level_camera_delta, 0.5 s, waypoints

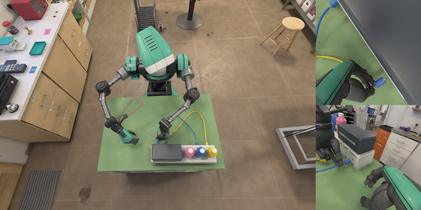R -219 1043 266, 38 91 15, 47 -5 -88, 28, tips 15 25 124, 23 68 125, 7 69 125, -10 40 66, -21 39 60. L -55 1072 263, -67 74 -8, -74 -67 1, 2, tips 15 -35 125, 24 -53 126, 7 -52 126, -10 -43 56, -22 -42 50. Base. Camera 1120, -5 89 45, 100 6 0

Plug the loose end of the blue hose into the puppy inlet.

R500500500t500500500i500500500m500500500r500500500l500500500 L500499494500500500498t502483494i498508497m499507497r500501500l501500500 B500500500
